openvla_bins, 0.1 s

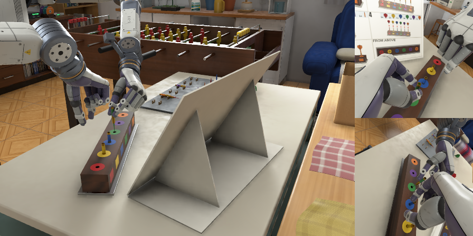R -215 -3 803, 0 92 39, 30 -38 88, 10, tips 15 29 124, 15 64 125, 6 43 74, -10 40 66, -22 39 60. L -166 -17 896, -48 84 -25, -74 -25 62, 0, tips 15 -36 124, 16 -54 126, 7 -44 66, -10 -42 59, -22 -41 54. Base. Camera 448, 0 -92 -40

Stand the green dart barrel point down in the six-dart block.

128 128 128 128 128 128 25 128 128 128 128 128 128 128 128 128 128 128 128 128 128 128 128 131 129 129 128 128 0 128 128 128 128 128 128 128 128 128 128 128 128 128 128 128 128 128 128
